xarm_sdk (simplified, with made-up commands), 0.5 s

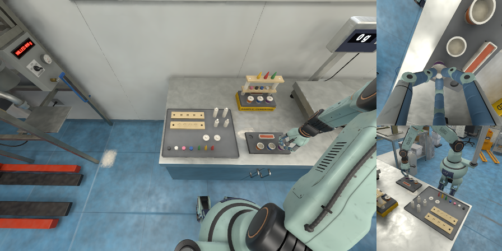R 361 -329 70, 0 0 -100, 100 3 0, 11, tips 0 -14 147, 12 6 147, -12 7 147. Base. Camera 40 213 781, 52 2 -85, 3 -100 0
arm.set_servo_cartesian([361.2, -329.3, 69.7, -179.9, 0.0, 91.4])
arm.set_gripper_position(66)
arm.move_thumb(0.0, -13.9, 146.5)
arm.move_index(11.6, 6.4, 146.6)
arm.move_middle(-11.7, 6.9, 146.5)
base.move(0.0, 0.0, 0.0)

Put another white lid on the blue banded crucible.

arm.set_servo_cartesian([369.2, -281.3, 94.8, -179.9, 0.0, 91.5])
arm.set_gripper_position(134)
arm.move_thumb(0.0, -20.1, 146.5)
arm.move_index(16.8, 10.0, 146.5)
arm.move_middle(-16.6, 10.4, 146.2)
